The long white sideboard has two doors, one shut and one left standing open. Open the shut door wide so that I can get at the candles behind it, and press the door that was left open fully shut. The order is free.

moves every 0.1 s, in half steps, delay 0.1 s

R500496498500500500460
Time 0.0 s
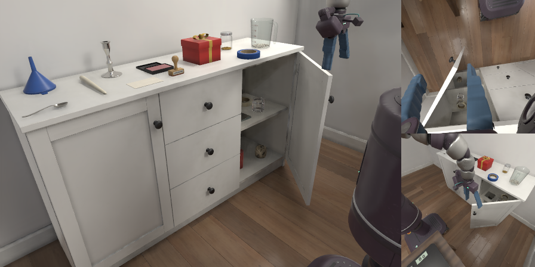C528 R622583535500600500422500437116e622470487

R502496498502500502460
R506496499506502503460
R514494502513506506460
R521494503520508512460
R527492507526510515460
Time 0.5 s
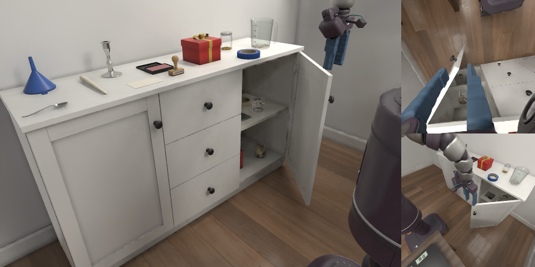C528 R624583536497600507421502439052e625468485

R533488510530512516460
R537490509531514518475
R539490509531514518500
R548486510529516519500
R556488509524518517500
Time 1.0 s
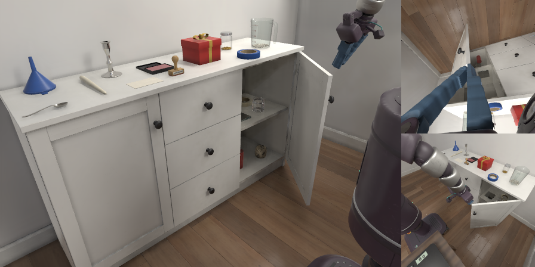C528 R634582539485593534414504450000e646466472

R561506519518518514500
R554534528509516511500
R541562539505512505500
R528584543502508502500
R503584540
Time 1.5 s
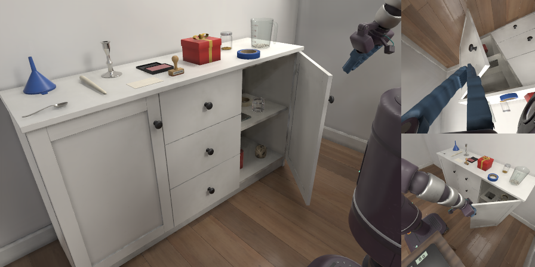C528 R647591546480587546408499462000e663478467

R478572531
R463552523
R467530510
R476512501
R490500499
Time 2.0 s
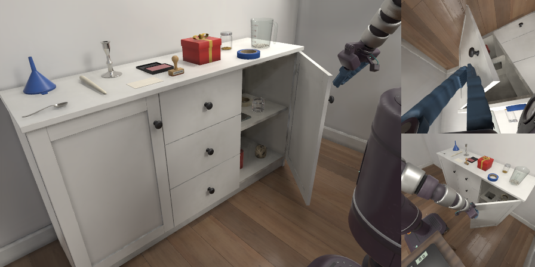C528 R642607553481587546407499463000e656495475

hold
hold
R498496498
hold
R498496498
R490498501500498500500
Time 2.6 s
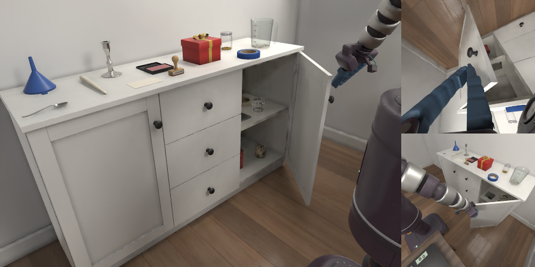C528 R641607553482587547407500463000e655495476

R478498503500496500500
R458498501500494500500
R437496498500492500500
R415496499500488500500
R402496504500484500500
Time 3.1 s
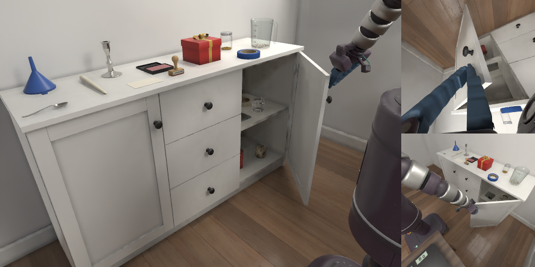C528 R632607553480587545409500459000e650495478

R394496509500484500500
R397496515502486500500
R400496519502486502500
R400496525500488502500
R399496531500490500500
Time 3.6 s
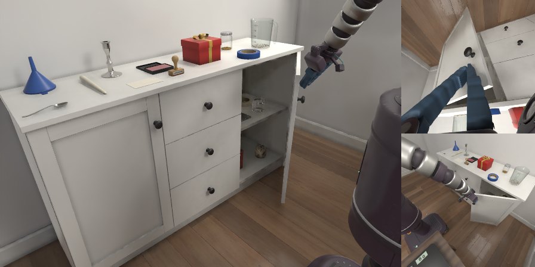C528 R605607557474587542415500447000e632495484

R404496536502494500500
R406496542504496500500e411518531
R411496547
R413498549
R418496555
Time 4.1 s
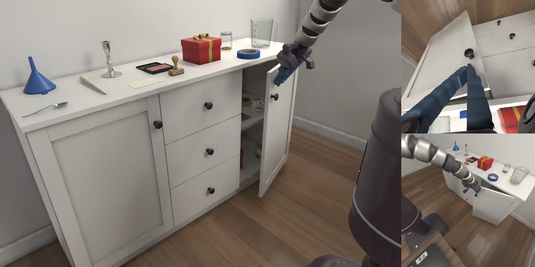C528 R579607568471587540419499442000e607500492

R434496553506506501500
R443498545508506503500
R456494538508506503500
R469496530506506503500
R479496525506506503500
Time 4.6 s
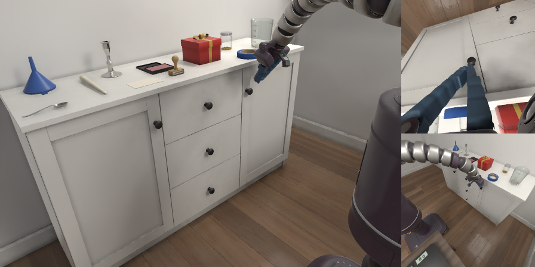C528 R561607581471586542417500444000e589510496

R482496520506504503500
R484496516
R489496511504502501500
hold
hold
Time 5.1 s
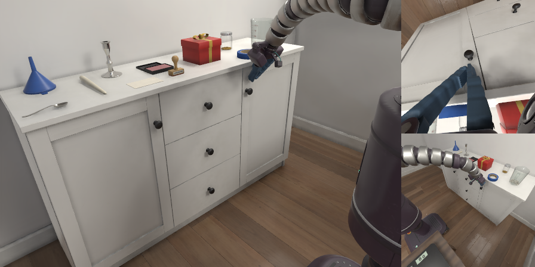C528 R556607586471584545416500446000e585515498

hold
hold
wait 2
R500494498
R501492496
hold
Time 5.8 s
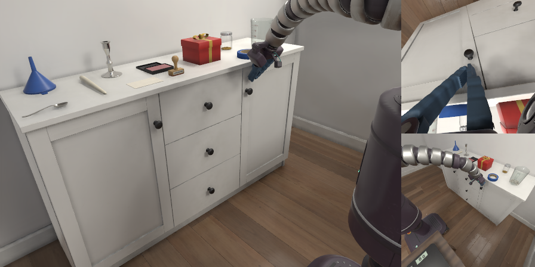C528 R556607587471584546416500446000e586515497

R500496498
hold
hold
R500492484
R496490466498502498500
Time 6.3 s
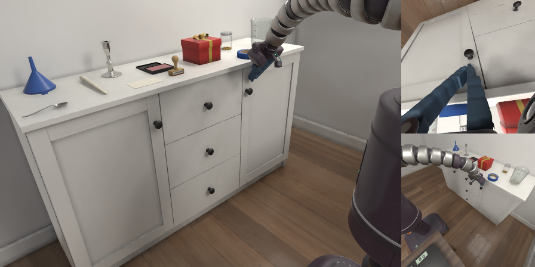C528 R556607587471584546416500446000e586514497

R487486441496500497500
R474482421494498497540
R458480406490498499540
R442482406488498501540
R429484414488498501540
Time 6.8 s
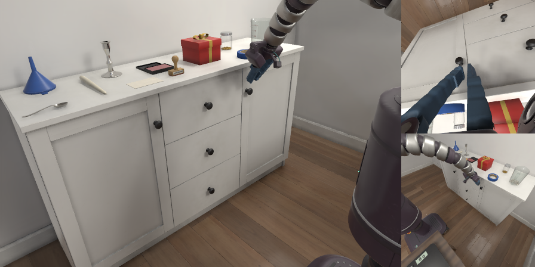C528 R550604570471585544416499446020e585500490

R421490417488496503523
R416490422490496503500
R414488424490496503500
R416492422492496503500
R414492424494496503500
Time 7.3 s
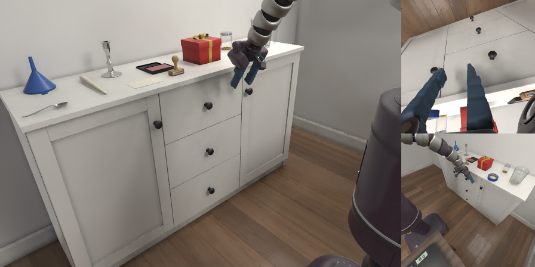C528 R529602548469588537417493445064e574491482

R414494424494496503500
R414496422496494500500
R414496424
R414496426500496498500
R414500426501496496500
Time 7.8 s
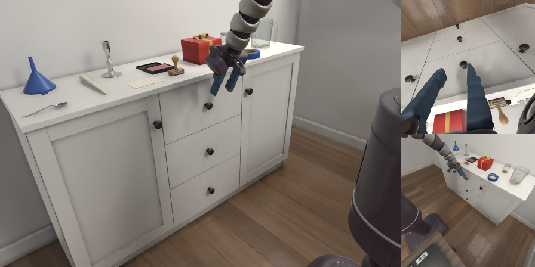C528 R506601528468589533419492443064e557487471

R416502426503494496500
R418504428505494495500
R419504430505496495500
R415506430505496495500
R415512432507494495500
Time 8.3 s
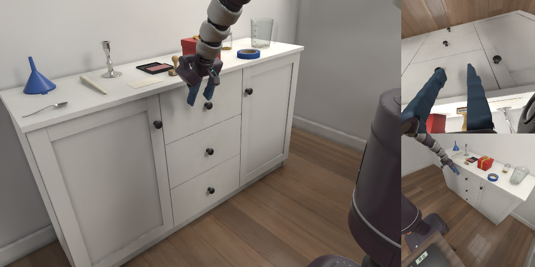C528 R484603508472589536420499440064e535489451

R414526438505494495500
R411536449503496496500
R415544466502496500500
R425548479502496502500
R449540492
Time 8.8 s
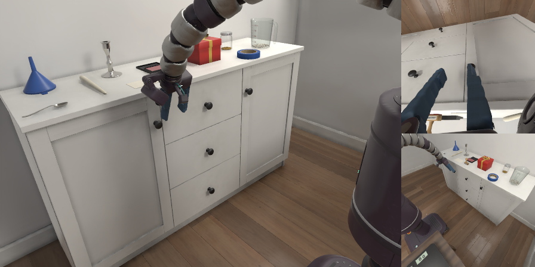C528 R460611493477589540422508438064e521506441

R472524501
R489508505
hold
R504496503500500502500
hold
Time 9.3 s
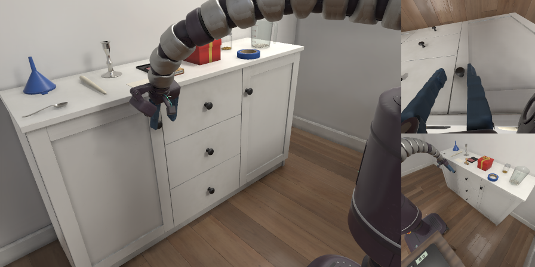C528 R452618492476588540423507437064e518516442

R502498502
R501502506
R498508512
R495516521
R493520527
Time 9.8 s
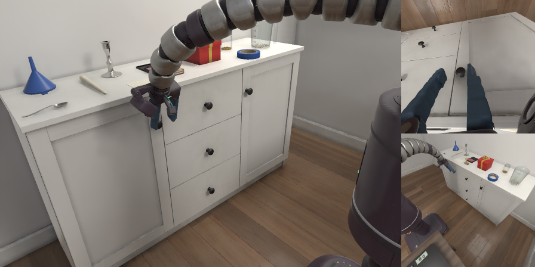C528 R452619493476589540423507437064e518519444

R493526527
R495528521500498504500
R494518517502498504500
R499516510502500502460
R501506506502500502460
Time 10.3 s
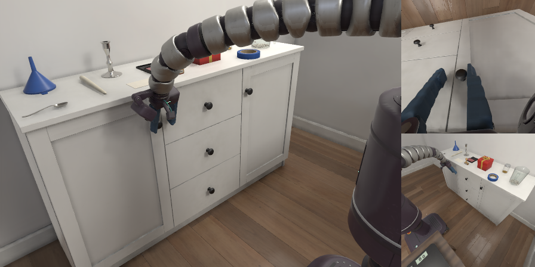C528 R450626500476589540423507437064e518529448

R505496505502500502460
R504492503500500502472
R504496501
hold
hold
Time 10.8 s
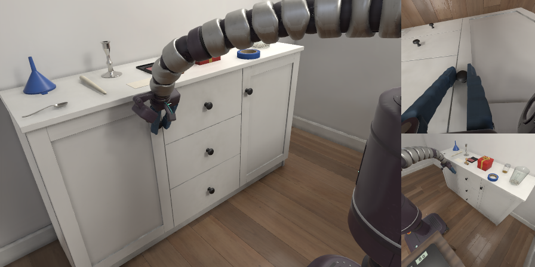C528 R450627501475588540423507437032e518530449

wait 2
R509496493500502500500
R514496484500504500500
R526496468500510500500
R536496451500516500500
R548494432498522498500
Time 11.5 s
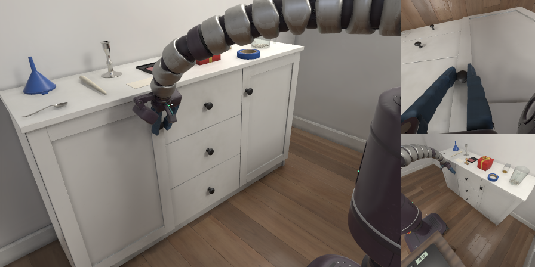C528 R452627498476588542421507440032e518527446

R551494421498526496500
R548494419498526496500
R542494418498524496500
R538494419498524496500
R538494415500526496500
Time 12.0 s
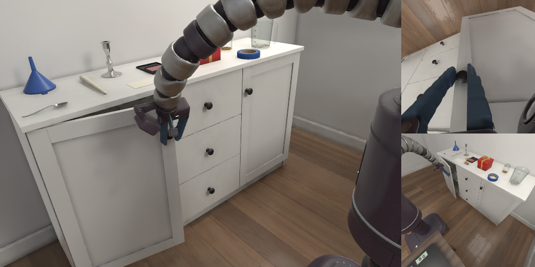C528 R463628478485588546409506459032e515517428

R532494415500524498500
R528494418500524498500
R525494424500520498500
R519494441498516498500
R517494458498510498500
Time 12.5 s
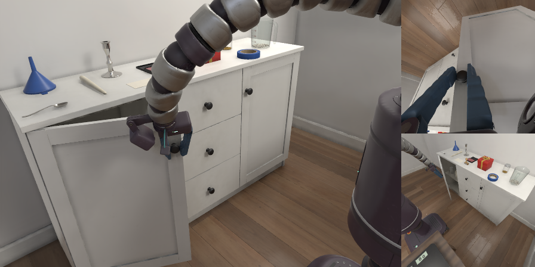C528 R469628455496588548402506481032e513515410

R513494474498506498523
R510494487
R507494495
hold
hold
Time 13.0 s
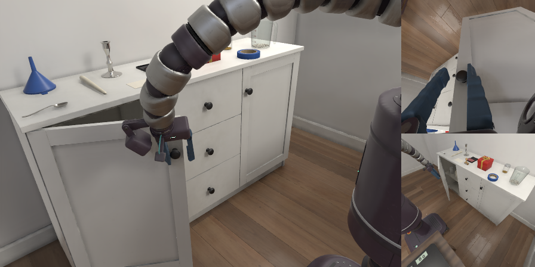C528 R470628448499588547401506487055e512516406

hold
hold
R501486492
R496474480
R495454460
R499436448500500500460
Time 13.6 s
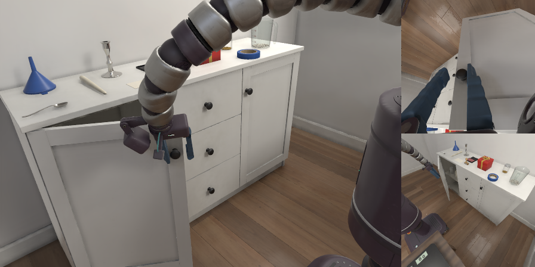C528 R469624445499588547401506487055e512514405

R504412455500498500460
R508396469500496498460
R510386487500494498464e516404452
R512388500498492500500e515396458
R508392517498490500500
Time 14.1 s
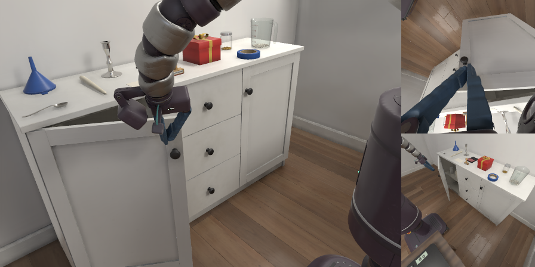C528 R471599438495588546402504482000e517494391

R505404540500488498500
R497432569502486500500
R486456595502486502500
R481482607502486502500
R479498609502486504500
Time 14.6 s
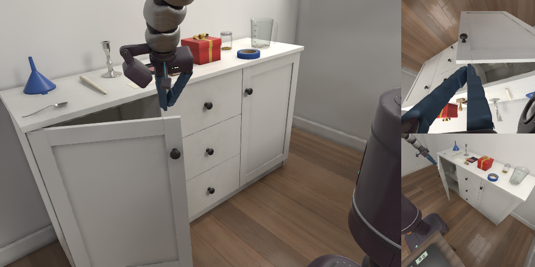C528 R470581455489589545405503470000e521476397

R484520597503486506500
R490546578503484506500
R491576543503484506500
R497590510503488506500
R504578481502490504500
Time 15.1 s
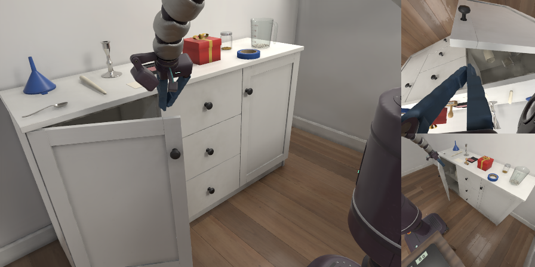C528 R465594474482588543409502459000e520484418

R511558458500488502500
R513526430496488500500
R518506405494486499500
R516498387496484497500
R512496388496484497500
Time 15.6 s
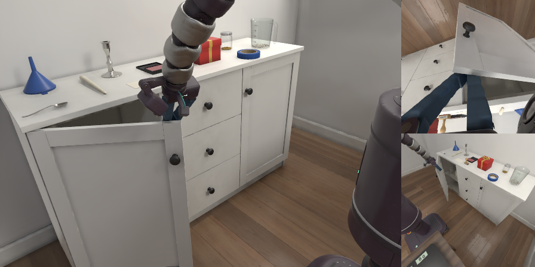C528 R468605457476589539414500448000e519490408

R506498384496480497500
R502500385495478495500
R489498382495474495500
R486500385497470494500
R478500388498468496500
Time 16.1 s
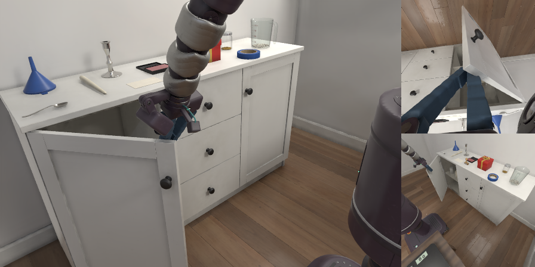C528 R468605427471590532427500431000e520485387

R469496385498466498500
R462496390498466498500
R456496391498464500500
R448496392498464502500
R447496396498464502500
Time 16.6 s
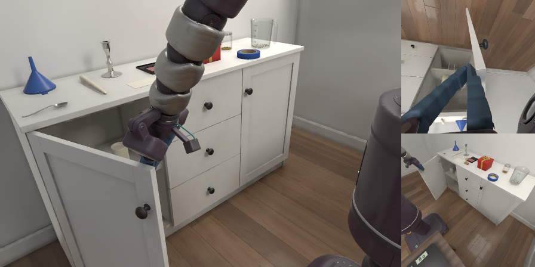C528 R458605397463590522452502412000e520484372

R441498403498464502500
R436498405499464504500
R430496408499466506500
R431496418497470508500
R435496430497472508500
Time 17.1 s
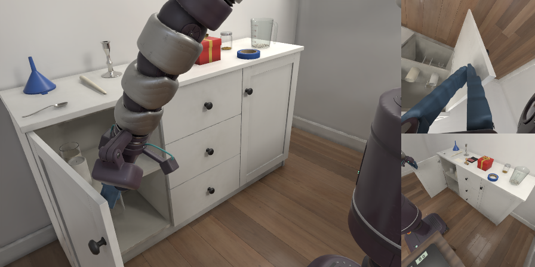C528 R441605371456589510482502402000e514488365

R443496445499478508500
R448494456499482508500
R464498468499486506500
R475496479
R484494488499496504500
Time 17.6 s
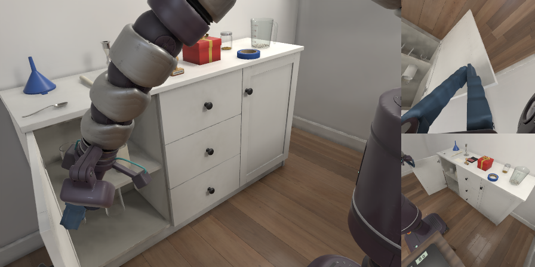C528 R428605358452587502499501400000e508494363

hold
hold
hold
hold
hold
hold
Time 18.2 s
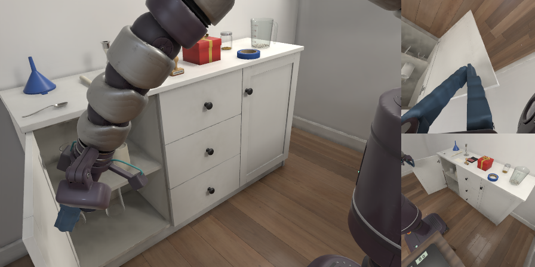C528 R426605357450587501500500400000e508495363

hold
R502496502
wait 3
R513488504
R526480511
R543462521500498500500
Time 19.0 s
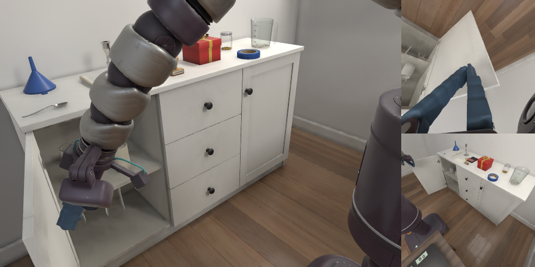C528 R428604358450587501500500400000e508494363

R556448529500498498540
R569438538499496494540
R571430537501494492540
R566428532501492492540
R562434530501492492540
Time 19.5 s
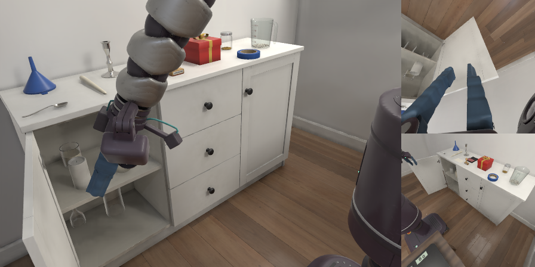C528 R444589367452587498504500400049e518476371

R543450523501494492540
R526470513501498492540
R511484507501500496525
hold
R502496502500500498500
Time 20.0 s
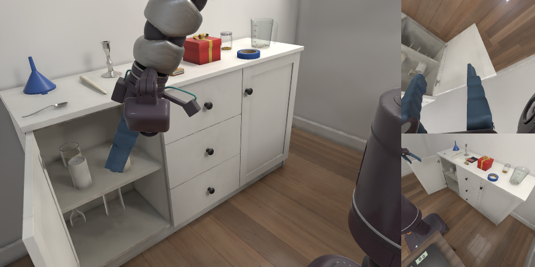C528 R452580371455589497507500400116e526465378

R502496500
hold
hold
hold
hold
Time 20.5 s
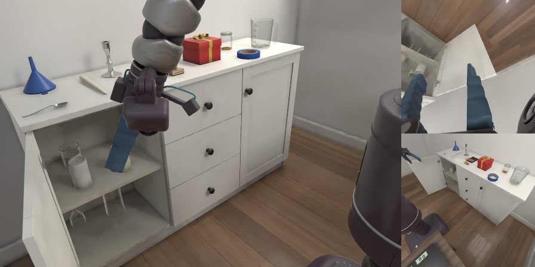C528 R452580371455589497507500400116e526465379

hold
hold
hold
hold
hold
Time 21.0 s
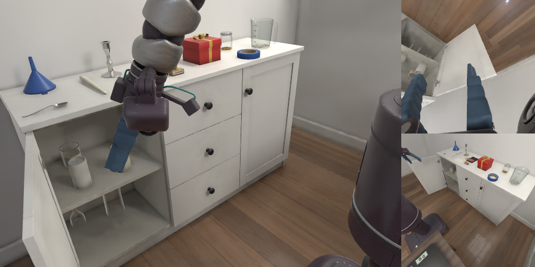C528 R452580371455589497507500400116e526465379

done
